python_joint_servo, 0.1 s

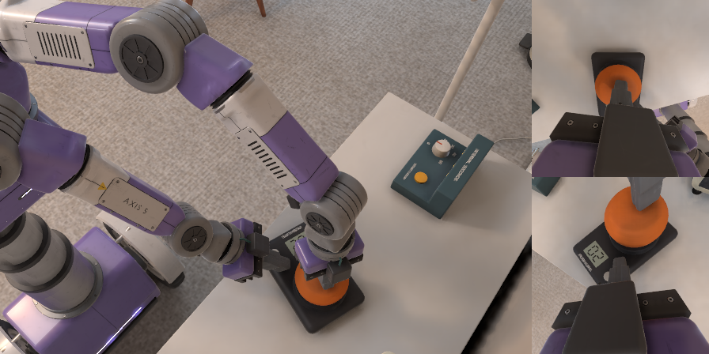R joints -52 94 -26 67 -33 -8 47, 527 285 52, 52 43 -74, 64 -77 0, 0. L joints 17 65 4 56 -22 50 -34, 614 297 107, 12 -7 -99, -50 -87 0, 0. Torso joints 322. Camera 704 37 908, -32 38 -87, 77 63 -1
right.servo_j([-0.904, 1.641, -0.453, 1.161, -0.568, -0.136, 0.822])
right.gripper.move(0.000)
left.servo_j([0.305, 1.138, 0.069, 0.977, -0.388, 0.871, -0.595])
left.gripper.move(0.000)
torso.move(0.322)

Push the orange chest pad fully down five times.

right.servo_j([-0.886, 1.657, -0.437, 1.133, -0.580, -0.119, 0.819])
left.servo_j([0.314, 1.180, 0.068, 0.946, -0.389, 0.857, -0.603])
